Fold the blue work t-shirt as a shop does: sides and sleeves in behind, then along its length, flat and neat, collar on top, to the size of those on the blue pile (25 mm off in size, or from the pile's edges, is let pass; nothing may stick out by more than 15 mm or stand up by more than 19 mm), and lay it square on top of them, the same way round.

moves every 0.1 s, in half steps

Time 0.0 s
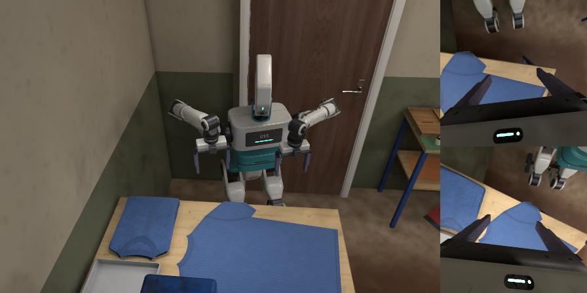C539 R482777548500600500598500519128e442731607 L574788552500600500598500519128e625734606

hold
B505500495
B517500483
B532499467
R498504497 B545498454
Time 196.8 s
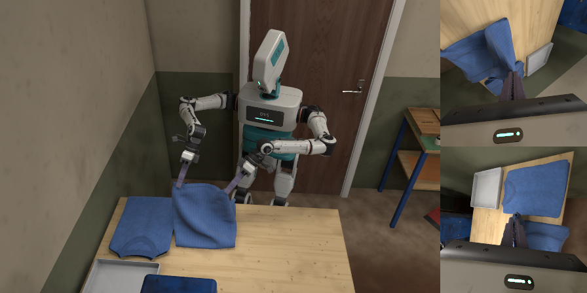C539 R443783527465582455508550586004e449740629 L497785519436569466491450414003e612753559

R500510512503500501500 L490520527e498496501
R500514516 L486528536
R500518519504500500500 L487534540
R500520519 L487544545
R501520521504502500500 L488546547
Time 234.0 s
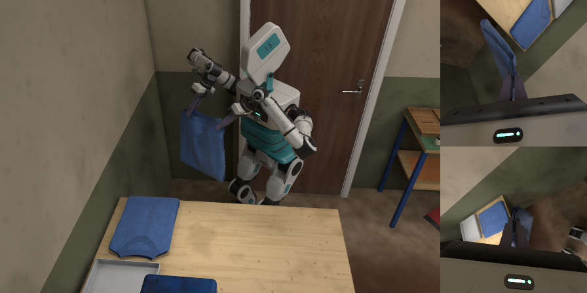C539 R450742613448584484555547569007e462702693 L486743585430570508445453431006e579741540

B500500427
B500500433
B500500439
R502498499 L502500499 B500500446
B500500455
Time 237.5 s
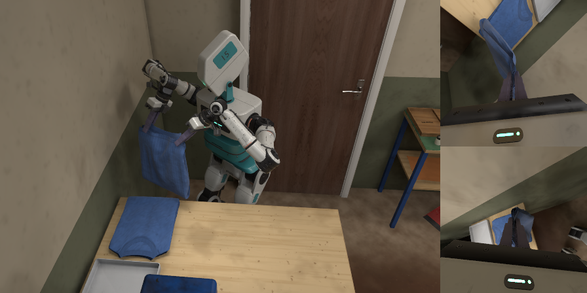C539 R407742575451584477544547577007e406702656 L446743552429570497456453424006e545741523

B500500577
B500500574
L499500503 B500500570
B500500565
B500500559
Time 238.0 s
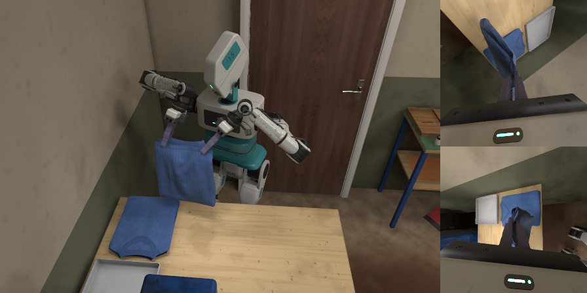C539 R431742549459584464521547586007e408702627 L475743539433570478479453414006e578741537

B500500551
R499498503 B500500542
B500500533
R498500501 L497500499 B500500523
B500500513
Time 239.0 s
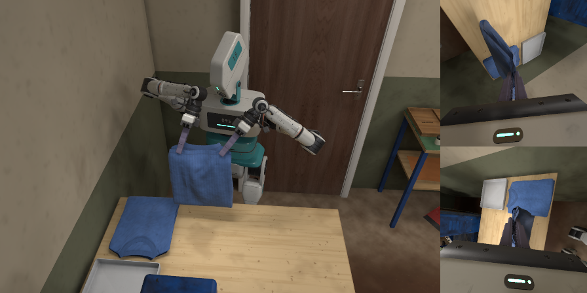C539 R447742538465584458507547588007e412702611 L492743535437571467493453412006e594741549

hold
hold
hold
hold
hold
hold
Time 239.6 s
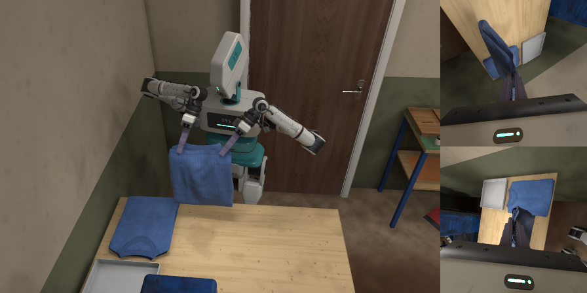C539 R447742539465584458507547588007e412702611 L492743535437571467493453412006e594741549

L500500500
hold
hold
R498500501
R493500504 L495500503
R487500505 L485500506
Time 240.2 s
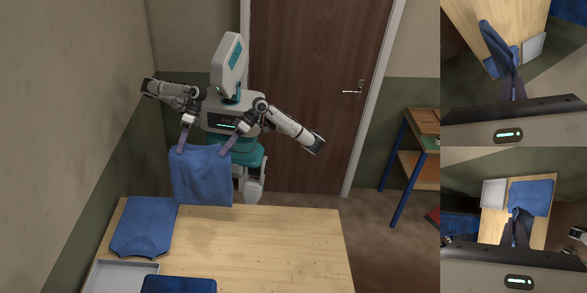C539 R446742539465584458507547588007e412702612 L492743535437571467493453412006e593741549

R477500509 L476500510
R469500514503500501500 L469500514502500499500
R461502516 L462500518503500501500
R454502520502500499500 L456502519
R449502523 L450502522503498501500
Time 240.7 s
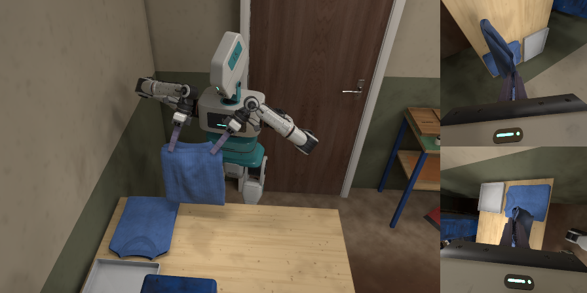C539 R436742543466585459507546589007e404705616 L481743539437571468493454411006e585739547

R444502524503500501500e462512534 L445502525
R443502525504500500500e465512535 L441502526503500501500
R443502525e462516534 L441502526
R440502524503500501500e462520534 L441500526503500501500
R439502527e465522535 L439502527
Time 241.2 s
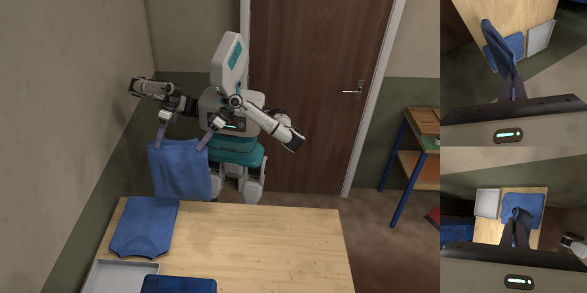C539 R420743550466586461507544590007e394709625 L465744547437572470493457410006e570734545

R441502526503500501500e468522533 L441502526503500501500
R443500525504500500500e473520532 L444502524
R448500522 L450500522503500501500
R454500520503500501500 L454500520
R459502517 L459500517
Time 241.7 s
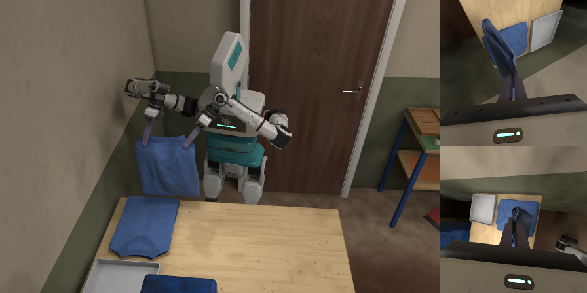C539 R405743556466587463507541591007e386715634 L451744553438573472492458409006e556730547

R467502515 L467502515501498502500
R476500510501500502500 L477500511
R483498507 L483500507501500502500
L490500503
R498500501
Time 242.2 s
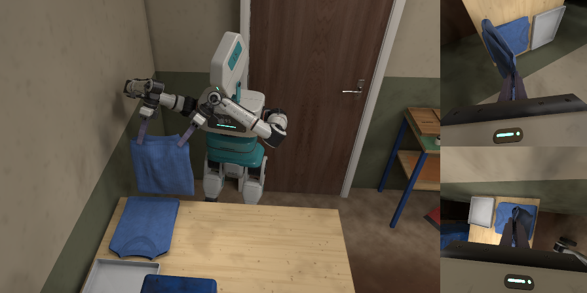C539 R400744558466587464507541591007e383718637 L445745555437573472493459409006e550729548

hold
hold
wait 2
R501500502
hold
hold
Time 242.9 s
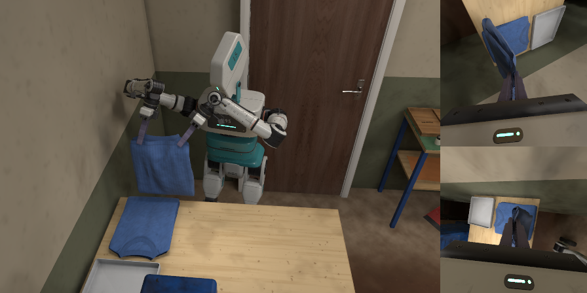C539 R400744559466587464507541591007e383718637 L446745555437573472493459409006e550729548

hold
hold
hold
hold
hold
hold
hold
L500498500502500499500
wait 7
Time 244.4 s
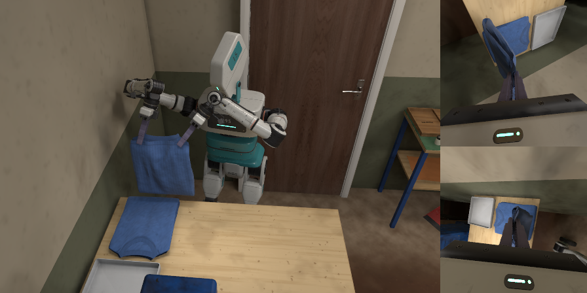C539 R400744559466587464507541591007e383718637 L446745555437573473493460409006e550729548

Re503488510
Re509476520
Re514470527
Re516468528
Re519468528
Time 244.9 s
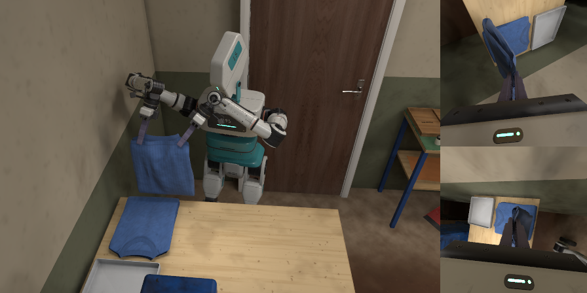C539 R400744559466587464507541591007e386712642 L446745555437573473493460409006e550729548

Re521468527
Re524466525
Re527466526
Re525470522
hold
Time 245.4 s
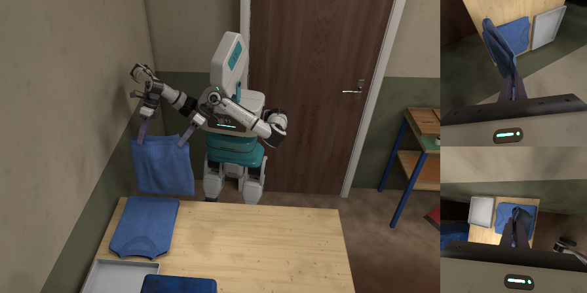C539 R400744559466587464507541591007e393703649 L446744555437573473493460409006e550729548

hold
hold
hold
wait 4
R497500502502500499500 L497502502
R490502503 L491504505
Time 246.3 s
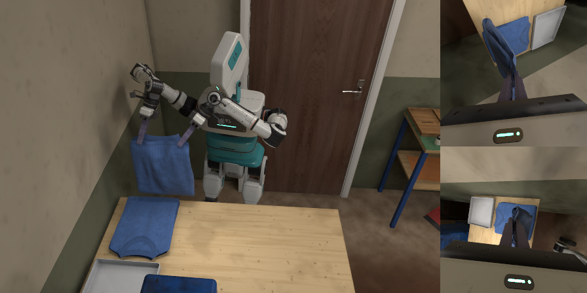C539 R400744559466587464507540591007e393703649 L445745555437573473493460409006e550729548

R482504506504498500500e487516498 L485504506504500500500
R477506509504498500500e483520494 L479506508506500499500
R473508509506500499500e480522493 L473508509506500499500
R471508510507500500500e479526492 L469508511507498500500
R469510511507500500500e479528492 L468510512507498500500
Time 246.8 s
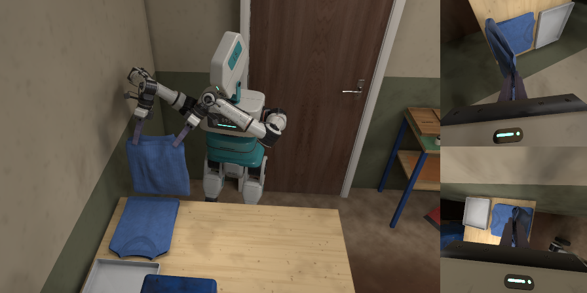C539 R394746561467589468507536593007e388708648 L439747557438575476493464407006e544729550

R465510511507500500500e480528493 L467510510507500500500
R463510512509500499500e482528492 L465508511507500500500
R466510513509500499500e483526491 L466510513507500500500
R468510512507500500500 L468510512507500500500
R469508511507500500500 L469508511507500500500
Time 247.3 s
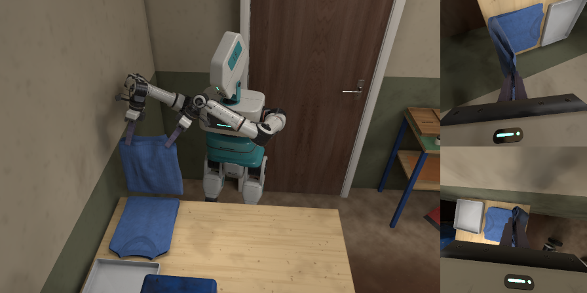C539 R384748564468591475507529595007e383715647 L430749560438577481493471405006e536730552

R471508510507500500500 L473508509507500500500
R477506509505500501500 L477506509507500500500
R483504507 L483504507
R489502504503500501500 L489502504503500501500
hold
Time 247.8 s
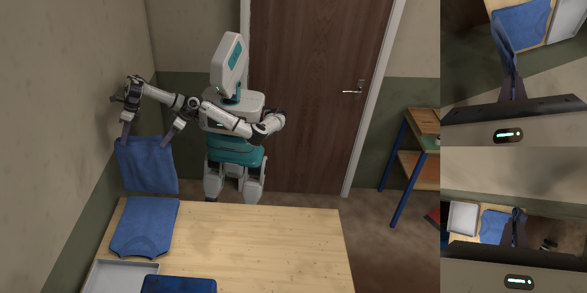C539 R379750566467592479507525597007e382717647 L424751562438577485493476403006e531731554

L498500501
hold
hold
R500500500
hold
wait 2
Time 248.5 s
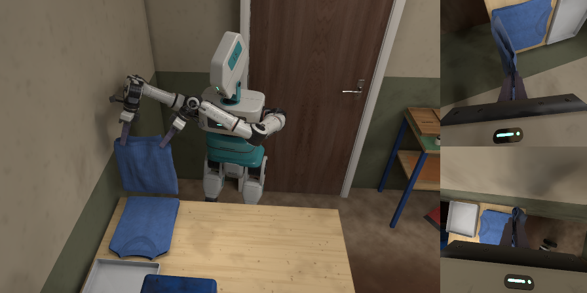C539 R379750566467592479507524597007e382717647 L424751563438577486492476403006e531731554

hold
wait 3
R502510499 L502510499
R502520496 L502520496
R500526493 L502526492e508508493
R500526488 L502528487
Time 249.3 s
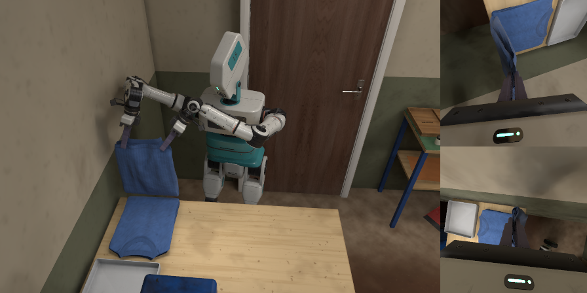C539 R379755565467592479507524597007e381719647 L424756561438577485493476403006e532733553

R502526483 L503526485
R502526480502500499500 L502526480502500499500
R502524471 L499524470
R497522463502500499500e509490472 L498522462
R496524458503500501500 L498522457503500501500
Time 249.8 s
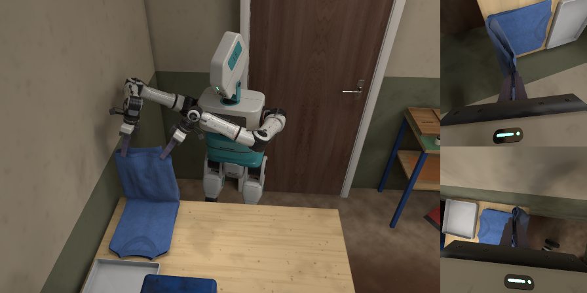C539 R378761557468593481508523597007e382719642 L424762554439578486492477403006e534738551

R496524458503500501500 L498526457
R496528458 L496528458503500501500
R496530458502500499500 L495530459504498500500
R497530460503500501500 L495532459
R496532458503498501500 L496532461503500501500
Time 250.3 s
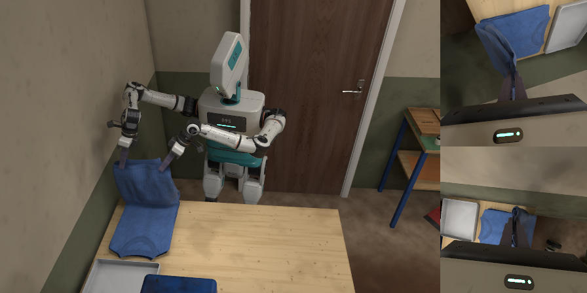C539 R378770546468593484508520598007e385718631 L423771542439578488493480402006e534744549

R496532461 L497532460503500501500
R496532461502500499500e514502464 L496534458
R497532460503500501500 L496534461502500499500
R497534460503500501500 L497534463504500500500
R497534463 L497532463
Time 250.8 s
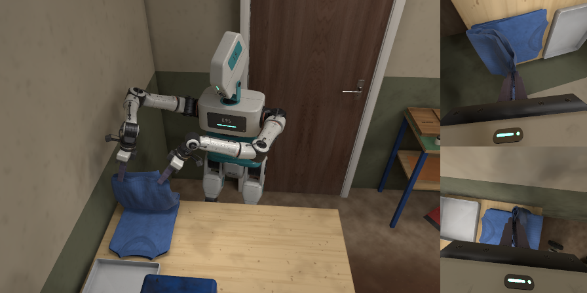C539 R376779535468594486508517598007e388720620 L422780531439579491492483402006e534750548

R496532465502500499500 L498532464
R497530467 L497530467503500501500
R499528466503500501500 L497530467
R498528469 L498526469
R497526472 L497524472502498499500
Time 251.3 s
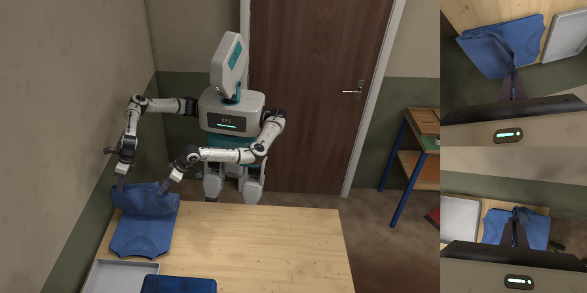C539 R376787526468594488508515599007e392725610 L421788522439579492492484402006e532755549

R497522476500498500500 L497524476
R498520478 L497522479503500501500
R500518481503500501500 L499518479
R498514485 L500514484
R499508491 L500508493
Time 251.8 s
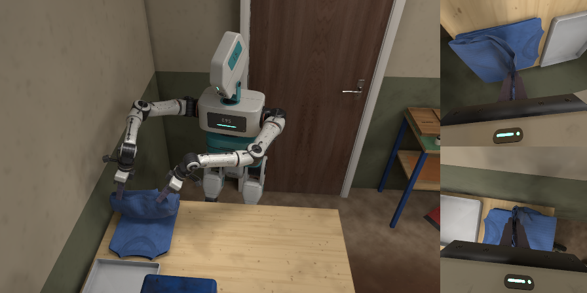C539 R375792521468594490508514599007e396729603 L421793517439579494492486401006e529757550

hold
hold
hold
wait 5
L500500500502500499500
hold
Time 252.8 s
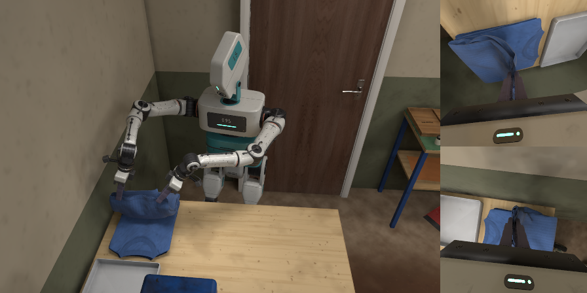C539 R375792520468594489508514599007e396729603 L421793517439579494492486401006e529757550

hold
hold
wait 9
R501500497 L500498496
R502498492 L500498493498500501500
R502496487497500499500 L503496489
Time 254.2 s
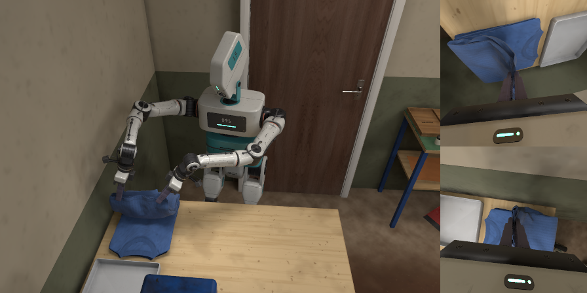C539 R375792519468594489508514599007e397729602 L421793516439579493492485401006e528757551

R504496486496500500500 L504496484497500499500
R504496484496500500500e511496491 L503494482496500500500
R505496481 L503494482
R503494482496500500500 L505494481497498499500
R504496484 L503494485496500500500
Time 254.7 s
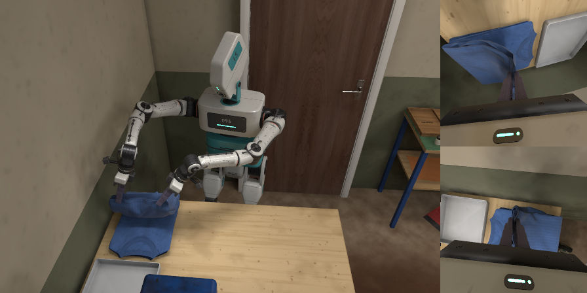C539 R376791515468594485508518598007e399729600 L422792511439579491493482402006e528756551

R502496487 L502496487
R503498489498500501500 L503498489
R501498495
hold
hold
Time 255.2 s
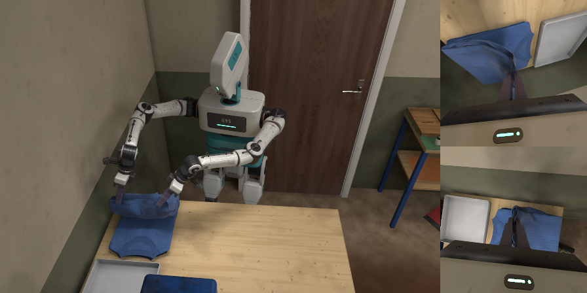C539 R377790513468593484508519598007e400729599 L422791509439578490492481402006e527755551

hold
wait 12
R500506496 L498506497
R498516492 L498516492498500501500
R497524488e502508496 L498524489e498504501
R497526488497500499500e501512490 L498526485
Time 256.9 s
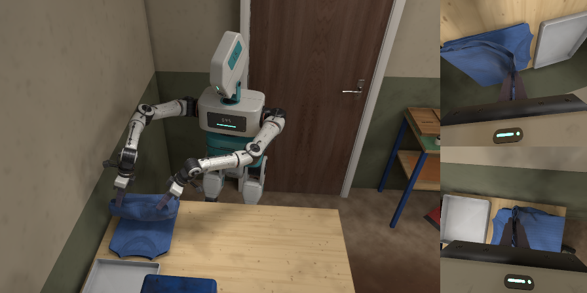C539 R376794511468593484508519598007e401731597 L422795507439578489492480402006e527756551

R497528488 L496528486
R496530486 L496530486497500499500
R499524487498500501500 L497522488
R499516491 L499518491
R500510496 L500510496
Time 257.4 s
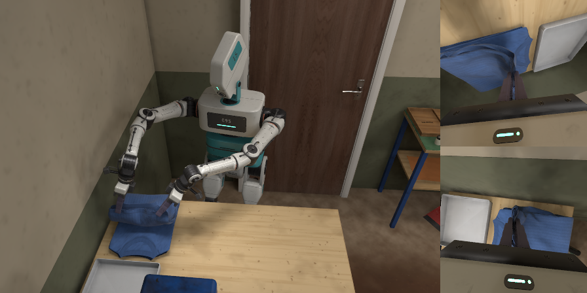C539 R376800508468593483508521597007e402735595 L421801504439578488492479403006e524759553

hold
hold
hold
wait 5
R499498503
R500498504 L500500504 B502500500
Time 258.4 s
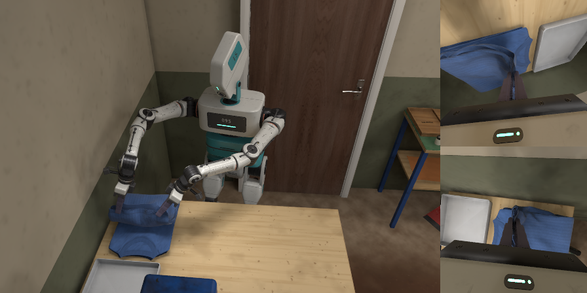C539 R376800508468593483508521597007e402735595 L421802504439578488492479403006e524759553

R502500508 L502500508 B504500500
R504502511 L503500510 B506500500
R504502514 L504500514 B508500500
R503500517 L506500518 B509500500
R507500519 L507500519 B510500500
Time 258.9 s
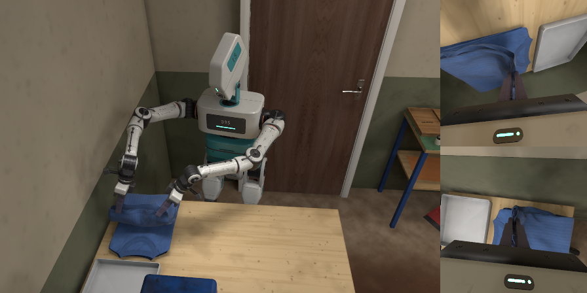C539 R375801508467593483508521597007e398734595 L421802504439578488492479403006e527761547

R509498523 L507500524 B512500500
R508500525 L506500526e523498489 B513500500
R506500526e485484523 L508502525e523500489 B514500500
R507500528 L507500528e525504492 B515500500
R508500530 L508500530 B516500500
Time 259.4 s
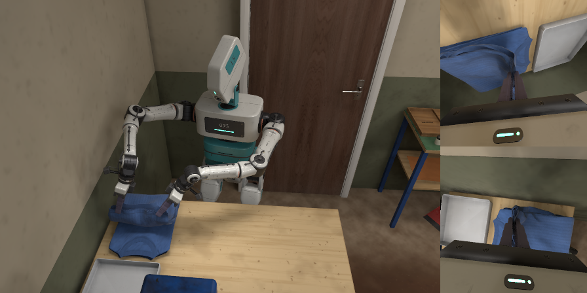C539 R376801508467593482508521597007e391730594 L421802504439578488492479403006e532762537

R508502530 L508500530 B516500500
R508500530 L508500530 B516500500
R509500532 L509500532 B515500500
R508498530 L509500532 B515500500
R507500528 L508500530 B515500500
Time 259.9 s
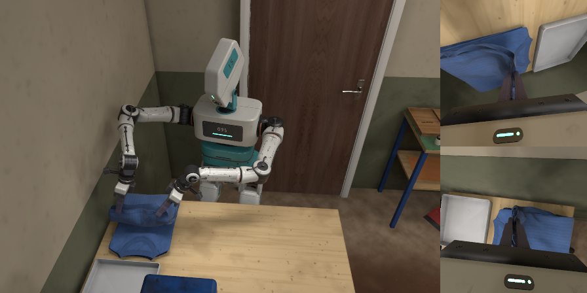C539 R376800508467593482508521597007e384728593 L421801504439578488492479403006e534763527

R507500528 L508500525 B515500500
R508500525e492490518 L508500525 B514500500
R507500524 L507500524 B513500500
R508500521 L506500522 B511500500
R505500520 L504500519 B510500500
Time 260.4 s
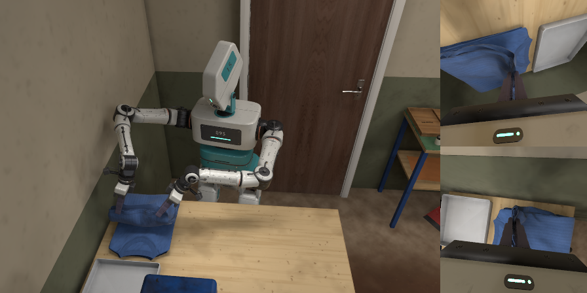C539 R376801508468593483508521597007e379727591 L421802504439578488492479403006e536763519

R503500517 L505500516 B508500500
R503500512 L505500513 B507500500
R503500510 L503500510 B505500500
R501498506 L501498506 B503500500
R502500503
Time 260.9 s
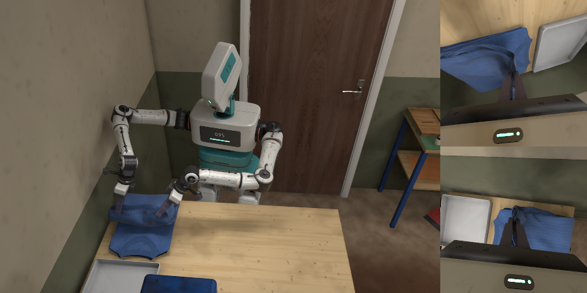C539 R375801507468593483508521597007e377726591 L421802503439578488492479403006e536763516

hold
hold
hold
R500500500
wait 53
R500506496503500501500 L500506496503500501500
R501514490504500500500e503514482 L499514491504500500500
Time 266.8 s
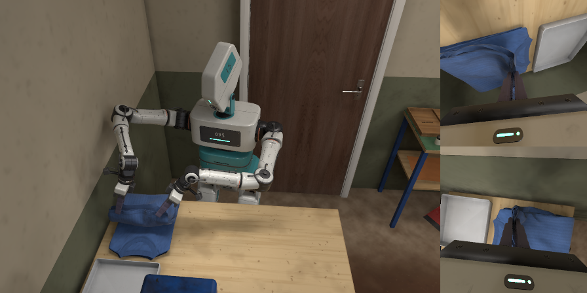C539 R375801507467593483508520598007e377727590 L421802503439578489492480402006e536764516

R501520486506500499500e502526476 L501520486506500499500
R497524483507500500500 L499524487507500500500
R498526480509498499500 L500528484510498501500
R499528479509498499500 L499530479509498499500
R499532479509498499500 L498532480511500498500
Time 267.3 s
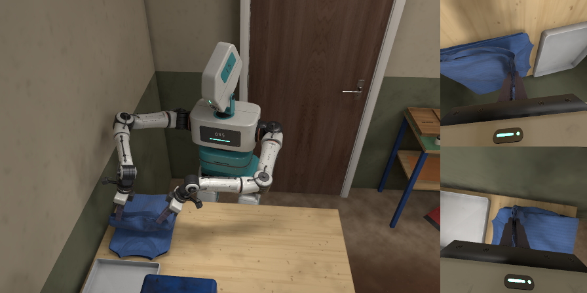C539 R375808503468594490507513599007e380732581 L421809499439579494493487401006e535768516

R498534478509500499500 L498534480512500500500
R499534475511500498500 L498534478512498500500
R499534475512498500500 L499534475511498498500
R497534476510498501500 L498534478509498499500
R497534479509500499500 L497534479509498499500
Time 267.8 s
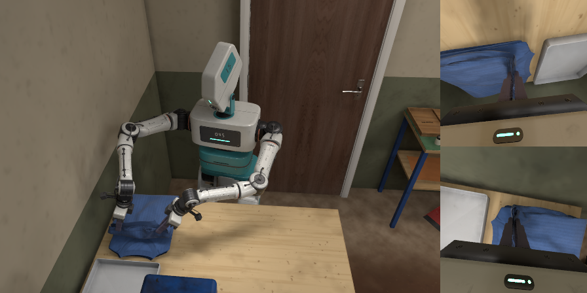C539 R375817496469595500506502600007e387739570 L420818493440580502493497400006e530772519

R498532480509500499500 L498532480509500499500
R499532482509498499500 L499530482509500499500
R498530485507498500500 L500528484509498499500
R499528487507500500500 L499526487509498499500
R498524489507500500500 L498522489507500500500
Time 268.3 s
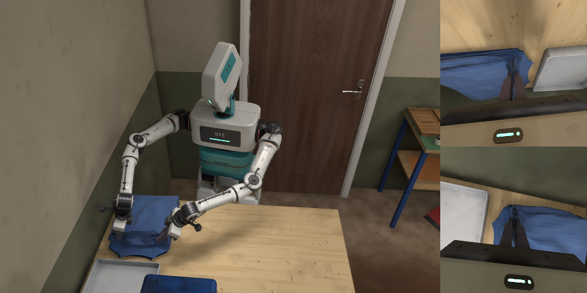C539 R374826492470595508506494600007e396748560 L420826488440580509494506400006e524775522

R499518491 L499518491504500500500
R500510496503500501500 L500512496
R499506498 L499506498
hold
hold
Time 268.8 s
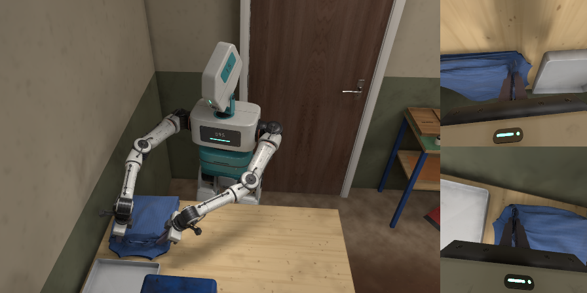C539 R374828490470595510506491599007e401752557 L420829487440579510494508401006e521775523

hold
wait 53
R497504490496500500521 L499502491497500499521
R497506483493500500500 L499502482493500500500
R497506488 L498502485
R499504494496500500531 L499502491497500499532
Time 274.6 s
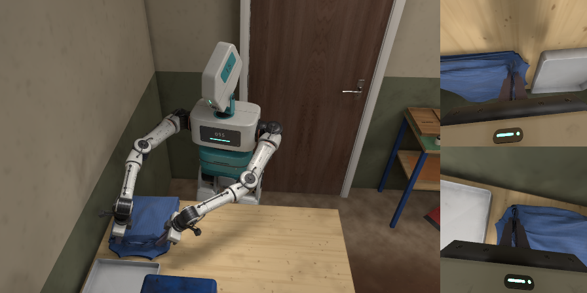C539 R374828489470595508506494600007e401752557 L419828485440580508493506400007e520774524

R498502492494500501500 L499502491496500500500
R497498490491500501520 L498498492491500501523
R500496488488500500500e484484509 L498498489489500502500
R498496485487500501507e484482512 L498498485487500501507
R499498482487500501500 L499498482487500501500
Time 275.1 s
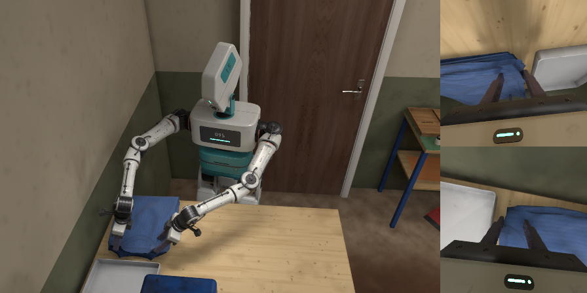C539 R374828486469595499506503600056e397749560 L419829482440580502493498400056e522774523

R498498480487500501505 L498496480487500501505
R498496478487500501500 L498498478487500501500
R498496478487500501503 L497496479487500501503
R496498477486500499500 L498496478487500501500
R498498478486500499500 L497496476485498502500
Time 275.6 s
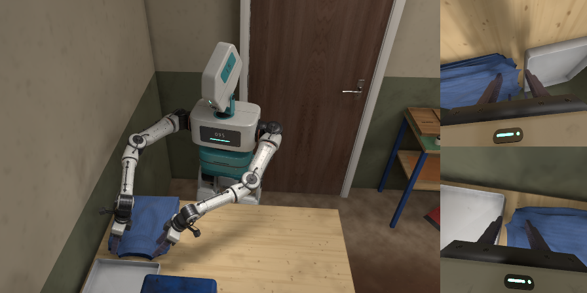C539 R373828480468594487506515599064e394748562 L418827476439579492493485401064e523774522

R499498479487500501500 L498498478487498501500
R500496481487500501500 L499498482487500501500e503492494
R497498483488500500500 L497498483488500500500
R496498486489500502503 L499498487491500501503
R499500491 L498498492
